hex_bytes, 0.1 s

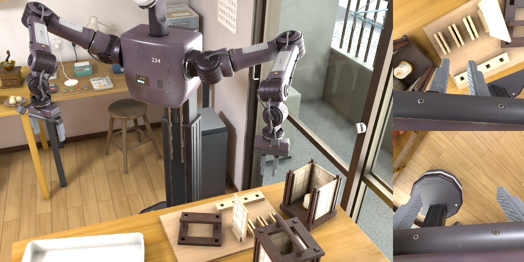R -551 803 1263, 0 100 0, -90 0 43, 110. L 237 839 1077, -4 99 -15, -98 -1 20, 26. Base. Camera 1879, 0 53 85, 100 1 0

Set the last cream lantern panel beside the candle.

8008008008008008000008978AD83681880A71FC40800800800
